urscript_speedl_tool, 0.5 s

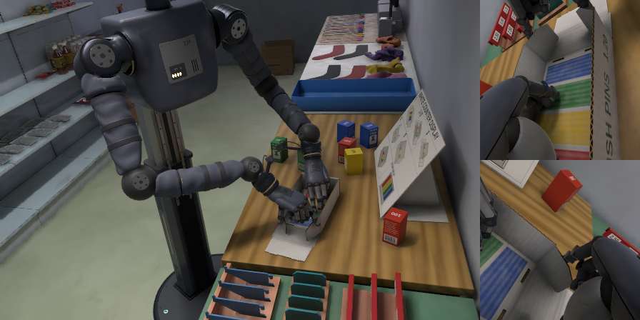R 88 772 952, 13 99 -6, 91 -15 -38, 71, tips 14 -13 122, 15 102 125, 6 43 74, -10 40 66, -21 39 60. L 152 810 1108, 2 100 -4, -3 4 100, 96, tips 14 13 122, 21 -106 124, 3 -103 126, -12 -107 122, -21 -38 55. Base. Camera 825, -6 49 87, 99 12 0

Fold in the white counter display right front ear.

speedl(in_tool([0.135, 0.014, -0.015, -0.39, 0.06, -0.20]), a=5) # right
rq_move(67) # right
set_thumb([0.001, 0.002, 0.001]) # right
set_index([0.000, 0.000, 0.000]) # right
set_middle([0.000, 0.000, 0.000]) # right
set_ring([0.000, 0.000, 0.000]) # right
set_little([0.000, 0.000, 0.000]) # right
speedl(in_tool([0.000, 0.000, 0.000, 0.00, 0.00, 0.00]), a=5) # left
rq_move(0) # left
set_thumb([0.000, 0.000, 0.000]) # left
set_index([0.000, 0.000, 0.000]) # left
set_middle([0.000, 0.000, 0.000]) # left
set_ring([0.000, 0.000, 0.000]) # left
set_little([0.000, 0.000, 0.000]) # left
set_base([0.000, 0.000, 0.000])
